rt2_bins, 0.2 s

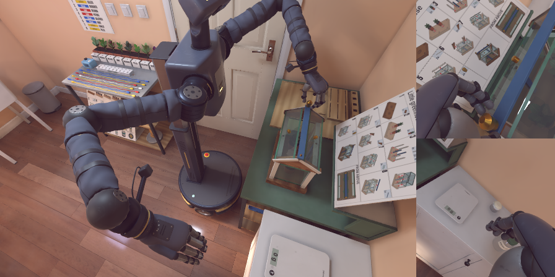R 160 -621 358, 0 0 -100, 100 0 0, 96, tips 15 -12 123, 21 106 124, 4 106 125, -13 107 122, -28 104 102. L 510 50 284, 1 -3 -100, -77 64 -3, 32, tips 15 -24 124, 24 -71 126, 7 -70 126, -10 -40 66, -22 -39 60. Base. Camera 299 -697 913, -22 57 -79, 96 27 -8

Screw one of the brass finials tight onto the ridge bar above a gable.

0 128 128 128 128 128 128 0 128 128 128 128 128 128 128 128 128 128 128 128 128 128 128 129 128 128 128 128 187 171 128 128 128 128 128 128 128 128 128 128 128 128 128 128 128 128 128 128
